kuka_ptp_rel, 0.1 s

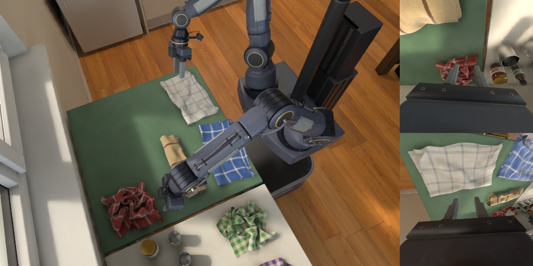R joints 49 1 35 111 5 53 -26, 408 -271 940, 27 34 -90, -16 94 31, 38. L joints -24 49 -39 64 19 53 -25, 671 195 900, 36 -9 -93, 24 97 -1, 36. Torso joints 405. Base. Camera 651 490 1867, -19 -44 -88, -90 44 -3

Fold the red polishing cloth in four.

R: PTP_REL {A1 -2.60, A2 3.32, A3 0.71, A4 -2.39, A5 -2.80, A6 -0.33, A7 5.71}
L: PTP_REL {A1 -0.47, A2 0.34, A3 -0.95, A4 0.37, A5 0.91, A6 -0.58, A7 0.06}
